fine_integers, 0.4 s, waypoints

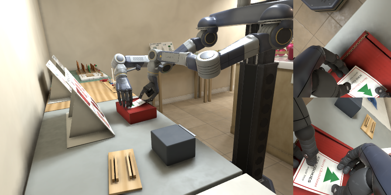R 630 -143 72, 1 0 -100, 11 99 1, 30, tips 15 22 125, 21 68 126, 4 68 126, -12 68 122, -28 70 109. L 546 -148 82, 76 -13 -63, 63 -6 78, 16, tips 15 -32 124, 23 -62 126, 6 -64 126, -10 -40 66, -22 -39 59. Base. Camera 892 770 397, -36 -89 -30, -92 39 -6
63009,-14284,7220,1686,31296,79,3038,1477,2247,12482,2096,6810,12591,396,6761,12553,-1220,6820,12153,-2767,7006,10940,54590,-14797,8225,17672,15573,7018,1584,1476,-3187,12446,2349,-6183,12571,647,-6360,12638,-986,-4017,6616,-2154,-3944,5944,0,0,0

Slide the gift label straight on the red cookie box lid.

62908,-14544,6388,1710,31357,12,3143,1472,2360,12470,2100,7000,12599,352,7067,12678,-1232,6835,12151,-2754,7082,10914,53568,-14914,8068,17705,15568,7017,1669,1472,-3182,12447,2348,-6189,12570,649,-6483,12695,-991,-4016,6558,-2165,-3958,5891,27,-31,-6
